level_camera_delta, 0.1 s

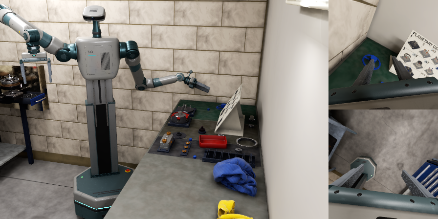R -736 464 1759, 0 100 0, -96 0 -27, 128. L 369 724 2485, 90 34 -27, -2 -58 -81, 60. Base. Camera 880, 0 34 94, 100 -1 0

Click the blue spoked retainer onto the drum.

R500500500500500500500 L500500500500500500500 B477510492
